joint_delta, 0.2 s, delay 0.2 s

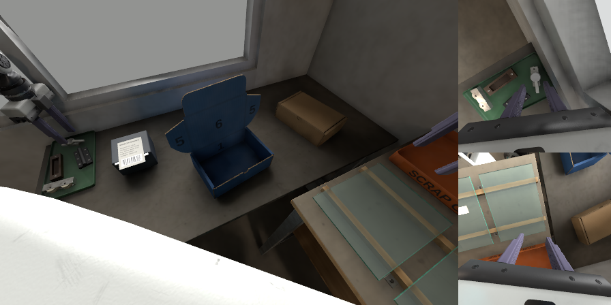R joints 102 61 -88 95 100 -97 -76, 475 -331 975, 4 9 -99, 93 35 7, 59. L joints 85 77 -99 45 99 -79 79, 376 716 809, 0 0 -100, 93 37 0, 48. Torso joints 307. Base. Head 17 53. Camera 141 22 1268, 58 18 -80, 30 -96 0

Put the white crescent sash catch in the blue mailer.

R500501500501500500500500 L435471500459543548550500 B500500500
